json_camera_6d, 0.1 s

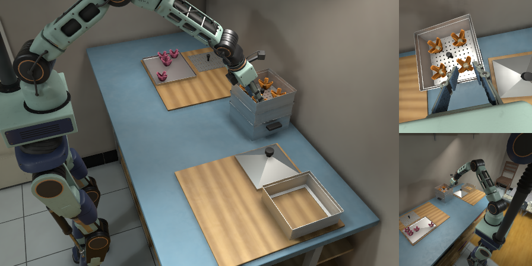R 201 -134 1380, 43 49 76, 47 59 -65, 43. Base. Camera 1822, 0 -76 -65
{"arm": {"position": [0.201, -0.134, 1.380], "rotation": [0.773, -0.634, -0.026, 0.466, 0.595, -0.655], "gripper": 0.043}, "base": [0.000, 0.000, 0.000]}

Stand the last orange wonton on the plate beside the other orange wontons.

{"arm": {"position": [0.201, -0.133, 1.380], "rotation": [0.773, -0.634, -0.025, 0.466, 0.595, -0.655], "gripper": 0.058}, "base": [0.000, 0.000, 0.000]}
